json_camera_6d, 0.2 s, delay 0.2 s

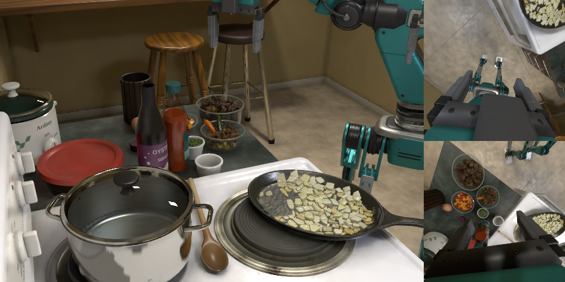R 53 -222 1028, 0 88 47, 91 19 -36, 94. L 452 -162 902, 0 88 47, -91 -19 36, 94. Camera 544, 0 -88 -47
{"right": {"position": [0.053, -0.222, 1.028], "rotation": [0.406, -0.430, 0.806, 0.914, 0.192, -0.357], "gripper": 0.094}, "left": {"position": [0.452, -0.162, 0.902], "rotation": [-0.405, 0.430, -0.807, -0.914, -0.193, 0.356], "gripper": 0.094}}

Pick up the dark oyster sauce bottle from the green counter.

{"right": {"position": [0.050, -0.221, 1.026], "rotation": [0.445, -0.405, 0.799, 0.895, 0.215, -0.390], "gripper": 0.055}, "left": {"position": [0.452, -0.162, 0.902], "rotation": [-0.405, 0.430, -0.807, -0.914, -0.193, 0.356], "gripper": 0.094}}
